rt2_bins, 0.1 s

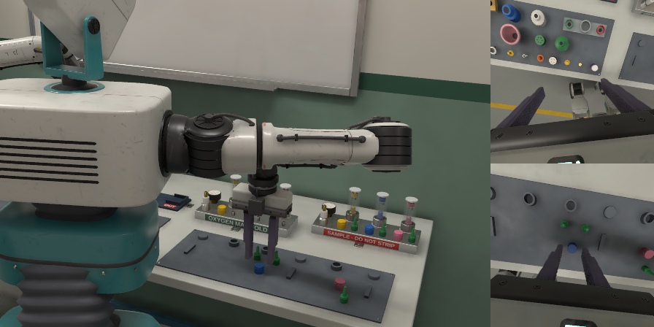R 283 -325 810, 0 0 -100, -30 -95 0, 43. L 366 142 1008, 0 0 -100, 0 -100 0, 128. Base. Camera -821 -373 1435, 94 8 -34, 9 -100 3

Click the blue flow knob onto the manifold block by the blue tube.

0 128 128 123 128 128 128 168 128 128 128 128 128 128 0 128 128 128
